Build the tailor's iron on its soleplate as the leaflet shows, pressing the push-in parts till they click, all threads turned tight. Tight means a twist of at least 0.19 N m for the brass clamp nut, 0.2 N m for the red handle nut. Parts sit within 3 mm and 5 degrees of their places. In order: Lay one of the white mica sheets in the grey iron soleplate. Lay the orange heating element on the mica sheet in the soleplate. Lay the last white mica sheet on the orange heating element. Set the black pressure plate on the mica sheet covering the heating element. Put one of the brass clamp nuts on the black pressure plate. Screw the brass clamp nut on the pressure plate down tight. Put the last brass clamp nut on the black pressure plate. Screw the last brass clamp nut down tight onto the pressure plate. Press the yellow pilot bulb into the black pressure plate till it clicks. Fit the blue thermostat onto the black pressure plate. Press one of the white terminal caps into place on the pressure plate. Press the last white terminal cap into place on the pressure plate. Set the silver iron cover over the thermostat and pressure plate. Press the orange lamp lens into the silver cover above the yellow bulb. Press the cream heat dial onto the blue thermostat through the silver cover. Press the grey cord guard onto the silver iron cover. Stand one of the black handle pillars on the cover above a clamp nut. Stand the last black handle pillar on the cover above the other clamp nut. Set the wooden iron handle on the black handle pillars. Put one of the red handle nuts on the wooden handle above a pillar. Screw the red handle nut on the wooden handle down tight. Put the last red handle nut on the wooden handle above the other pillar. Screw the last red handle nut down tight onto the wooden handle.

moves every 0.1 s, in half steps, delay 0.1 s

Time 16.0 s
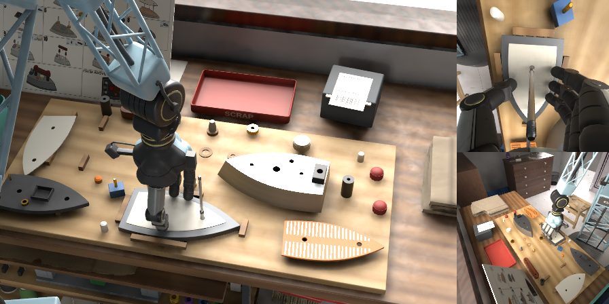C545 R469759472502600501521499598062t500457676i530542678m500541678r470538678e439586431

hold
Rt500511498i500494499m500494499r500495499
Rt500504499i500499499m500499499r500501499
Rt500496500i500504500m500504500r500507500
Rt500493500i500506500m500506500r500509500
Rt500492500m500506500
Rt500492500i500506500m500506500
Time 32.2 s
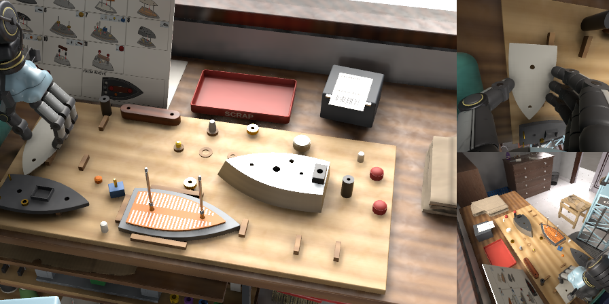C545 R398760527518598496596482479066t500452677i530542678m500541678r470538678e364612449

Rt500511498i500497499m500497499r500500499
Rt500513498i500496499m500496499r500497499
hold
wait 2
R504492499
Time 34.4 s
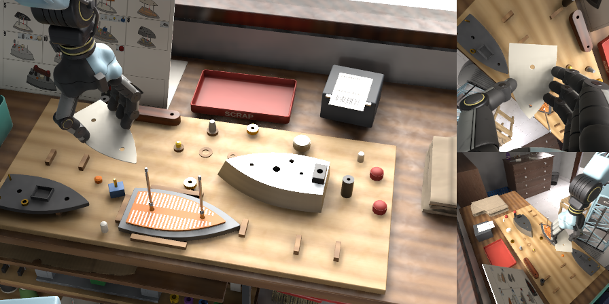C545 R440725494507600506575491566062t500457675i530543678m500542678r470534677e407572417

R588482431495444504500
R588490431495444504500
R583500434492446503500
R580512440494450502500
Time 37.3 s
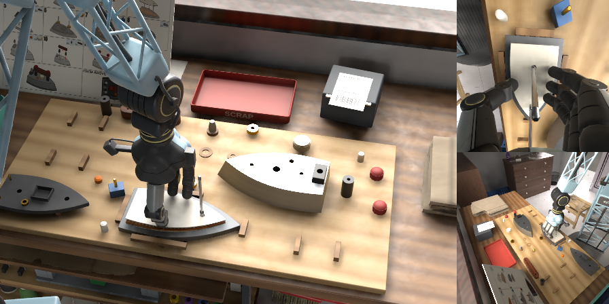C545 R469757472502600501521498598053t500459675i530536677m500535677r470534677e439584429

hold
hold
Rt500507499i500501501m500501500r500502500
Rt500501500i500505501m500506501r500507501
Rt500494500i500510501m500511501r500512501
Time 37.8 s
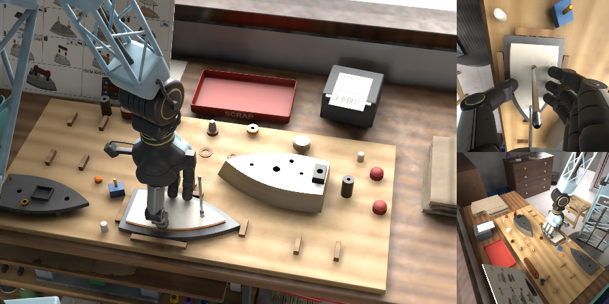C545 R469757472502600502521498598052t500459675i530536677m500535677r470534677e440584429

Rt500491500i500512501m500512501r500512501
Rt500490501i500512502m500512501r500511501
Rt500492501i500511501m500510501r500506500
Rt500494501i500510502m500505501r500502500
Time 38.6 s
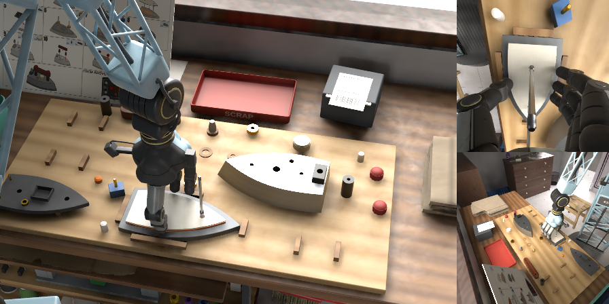C545 R469758472502600502521498598076t500449676i530551679m500549678r470548678e440584430

hold
R499496498t500499500
R494486499
R486476501
R474472505t500501500
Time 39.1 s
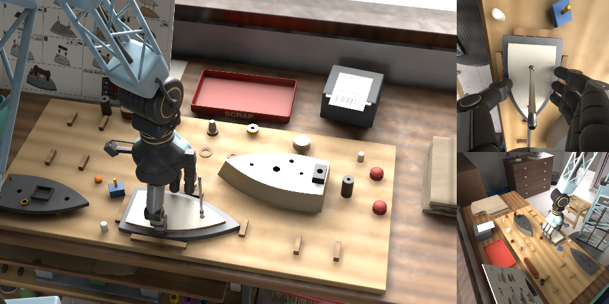C545 R468757472502600502521498598076t500448676i530548678m500548678r470548678e439584429

R452470509t500502500
R428468514
R405470517
R387476520
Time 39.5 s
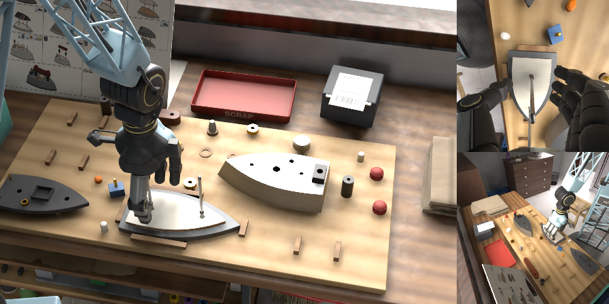C545 R459751474502600502521498598076t500449676i530548678m500548678r470548678e431580426

R378482522
R374486522
R374490522500500503500
R374494522
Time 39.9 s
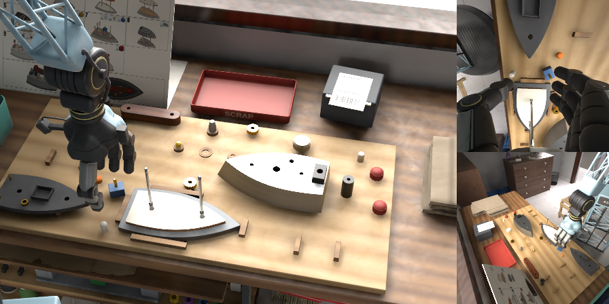C545 R436747478503600502521497598075t500450676i530548678m500548678r470548678e416577424

R384498522
R396502518501498502500
R421506515
R444510509
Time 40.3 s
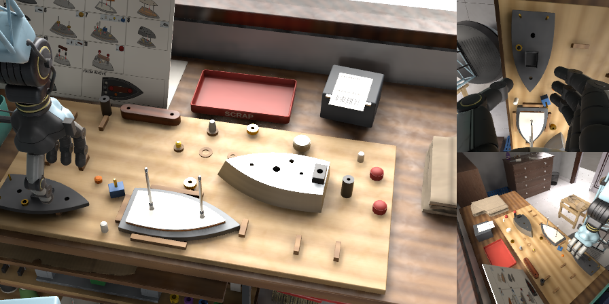C545 R412746482502600502521498598075t500450676i530548678m500548678r470548678e403577424

R469508506
R487504502
hold
R502500499
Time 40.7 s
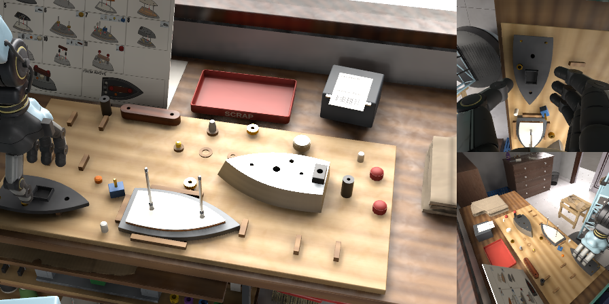C545 R404748483501600502521498598075t500450676i530548678m500548678r470548678e398578425

hold
R500502500
R501514502
R501530502500502500500
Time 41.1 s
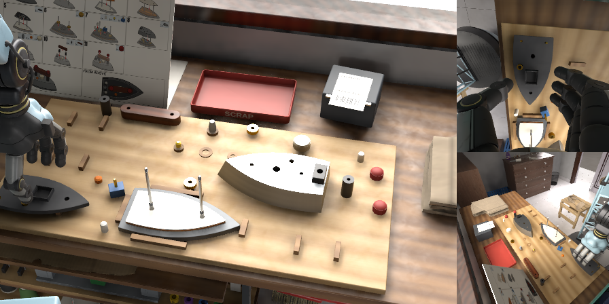C545 R404748483501600502521497598075t500450676i530548678m500548678r470548678e399578425

R503542500
R502542499
R500532500
R500520500
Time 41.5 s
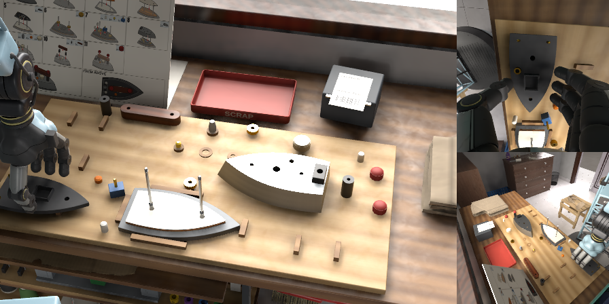C545 R405756483501600502521498598075t500450676i530548678m500548678r470548678e399582431

R500508500
hold
R500502500
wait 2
Rt500503500i500497500m500496500r500496500
Rt500507500i500493500m500493500r500493500
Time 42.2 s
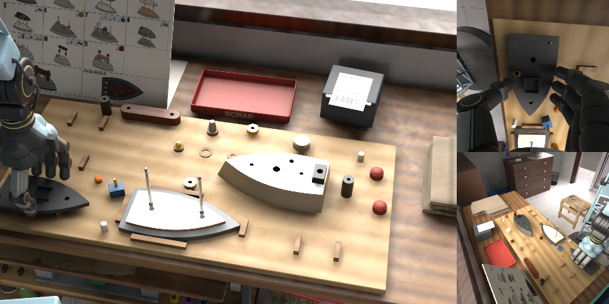C545 R405757483501600502521498598074t500450676i530548678m500548678r470548678e399584433

Rt500510500i500490500m500490500r500490500
Rt500512500i500488500m500488500r500489500
Rt500512500i500494500m500494500r500495500
Rt500505500i500501500m500500499r500495500
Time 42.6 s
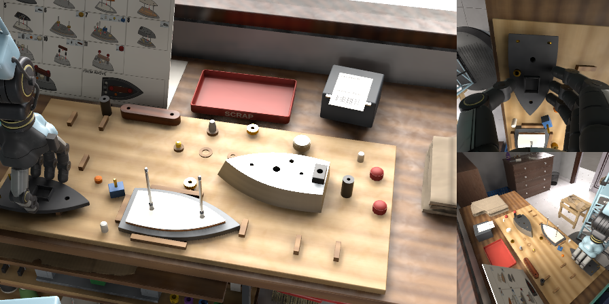C545 R405757484501600502522498598060t500457676i530542678m500541679r470538678e399584433

Rt500506499i500497499m500496499r500497499
R500504500500500500500t500518496i500489498m500488498r500491498
R500504500t500530491i500482497m500481497r500484496
Rt500534488i500480496m500479495r500482495
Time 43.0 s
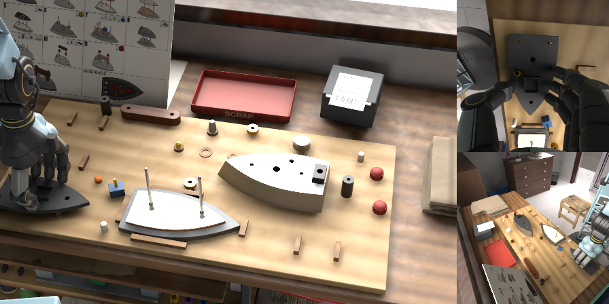C545 R405757484501600502522498598060t500458676i530543678m500542678r470537678e399584433

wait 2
R502496499
R502488499t500534489
R500474500
R500460500
R500440500
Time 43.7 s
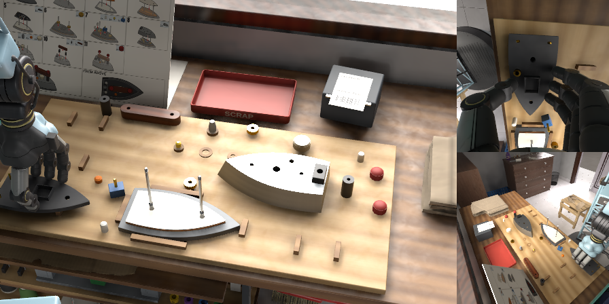C545 R405756483501600502522498598060t500459676i530543678m500542678r470537678e399583432

R502420499
R510410497
R525412494
R556420491
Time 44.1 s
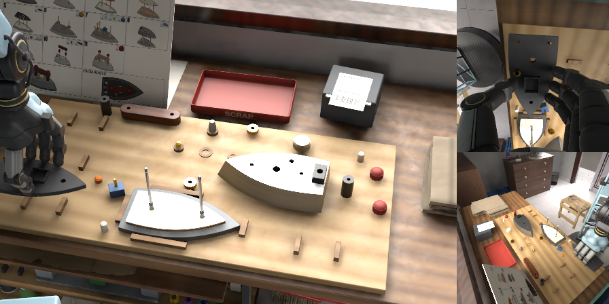C545 R405742483501600502521497598060t500459676i530543678m500542678r470537678e399575421

R580426487
R598436481
R603446480
R607456479
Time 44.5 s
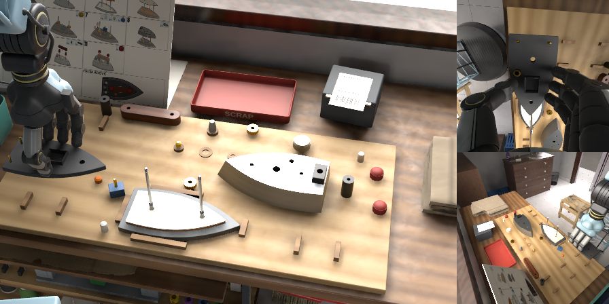C545 R419728481501600502521497598060t500459676i530543678m500542678r470537678e407568409

R610462480
R612468478
R611474481
R613482480
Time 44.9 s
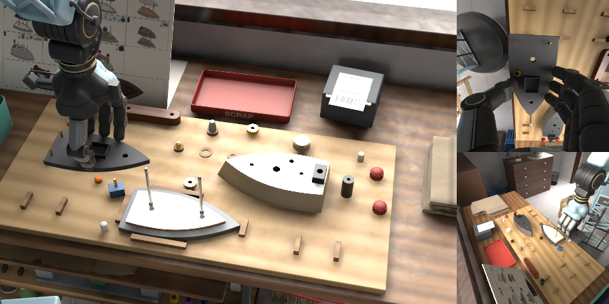C545 R441721477501600502521498598060t500459676i530543678m500542678r470537678e415566403

R613490480
R604504479500500500500
R590514482
R562524489e523518530
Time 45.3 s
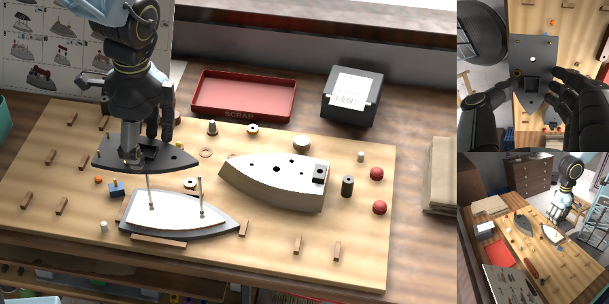C545 R463720473501600502521498598060t500459676i530543678m500542678r470537678e423566403

R534526495e515516529
R510518497
hold
hold
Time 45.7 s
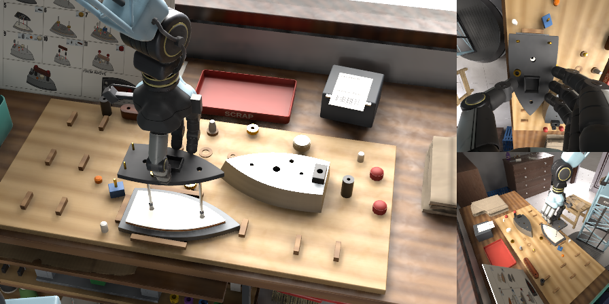C545 R472725471501600502521498598060t500459676i530543678m500542678r470537678e427569409

R497494500
hold
hold
R499500498
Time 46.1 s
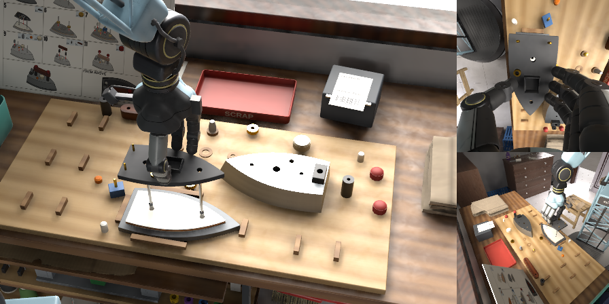C545 R472725471501600502521498598060t500459676i530543678m500542678r470537678e426569409

R498506497501502502500
R498508497
R499506498
R500500500
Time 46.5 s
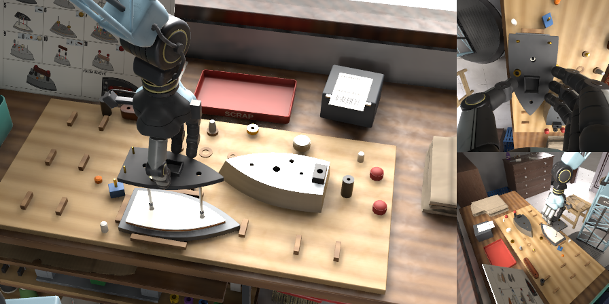C545 R472727471501600502522497597060t500459676i530543678m500542678r470537678e427570409

hold
hold
hold
hold
R500510500
